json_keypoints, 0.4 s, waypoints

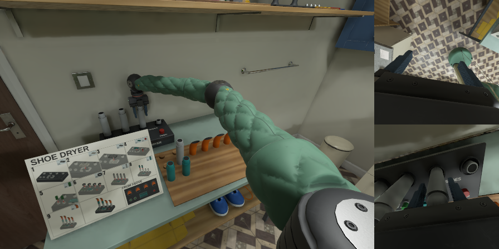R 1016 -326 166, -1 0 -100, -16 -99 0, 53. L 528 693 539, 0 0 -100, 0 -100 0, 110. Base. Head -35 33. Camera 135 -48 664, 68 -49 -54, -58 -81 1
{"right": {"points": [1017.8, -326.3, 285.7, 1022.1, -290.2, 165.6, 1010.1, -362.6, 165.8]}, "left": {"points": [528.7, 693.4, 658.5, 528.3, 628.1, 538.7, 528.3, 758.1, 538.4]}, "base": [0.0, 0.0, 0.000], "head": [-0.619, 0.570]}

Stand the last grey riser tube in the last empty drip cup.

{"right": {"points": [1012.9, -326.6, 365.9, 1017.4, -290.5, 245.8, 1005.4, -362.9, 246.0]}, "left": {"points": [527.4, 693.5, 659.0, 527.1, 628.3, 539.1, 527.1, 758.3, 538.9]}, "head": [-0.618, 0.570]}
